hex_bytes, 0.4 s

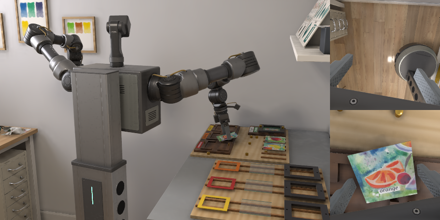R 311 599 1923, 24 97 -5, 3 -6 -100, 110. L -528 419 2260, 0 100 0, 89 0 -45, 110. Base. Camera 650, 0 23 97, 100 1 0

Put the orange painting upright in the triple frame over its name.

7FD802814800800800209800800800800800800000800800800
